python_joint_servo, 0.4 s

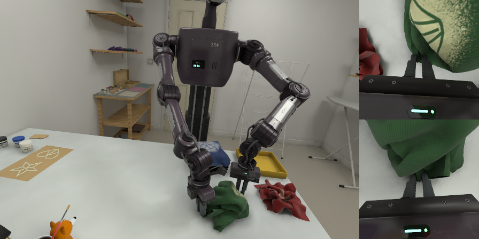R joints 39 -12 -20 29 -26 -65 -72, 560 24 15, -1 14 -99, 88 48 6, 13. L joints 48 38 -81 79 -64 -28 112, 439 191 18, 0 -1 -100, -17 -98 1, 12. Torso joints 827. Base. Camera 1086 -52 548, -94 -5 -34, -8 99 7
right.servo_j([0.687, -0.216, -0.343, 0.511, -0.455, -1.135, -1.253])
right.gripper.move(0.013)
left.servo_j([0.837, 0.656, -1.411, 1.379, -1.117, -0.482, 1.954])
left.gripper.move(0.012)
torso.move(0.827)
base.move(0.000, 0.000, 0.000)

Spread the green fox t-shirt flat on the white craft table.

right.servo_j([0.729, -0.232, -0.332, 0.434, -0.431, -1.106, -1.281])
right.gripper.move(0.005)
left.servo_j([0.833, 0.644, -1.415, 1.370, -1.116, -0.490, 1.957])
left.gripper.move(0.005)
